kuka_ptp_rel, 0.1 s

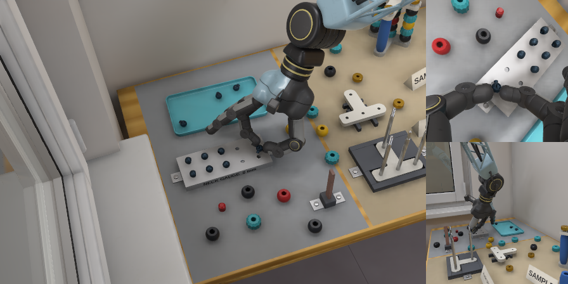R joints 16 52 43 106 -5 38 -29, 623 298 822, -22 44 -87, 67 72 19, 7, tips 0 -17 158, 30 103 173, 0 14 160, -30 106 171. Torso joints 448. Base. Camera -47 462 1715, 62 -6 -78, -19 -98 -8

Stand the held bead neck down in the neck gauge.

PTP_REL {A1 -1.47, A2 -1.45, A3 -1.51, A4 1.02, A5 -0.90, A6 -2.08, A7 1.38}
GRIP(0.0)
SET_index({index_x 0.0, index_y 1.1, index_z -0.5})
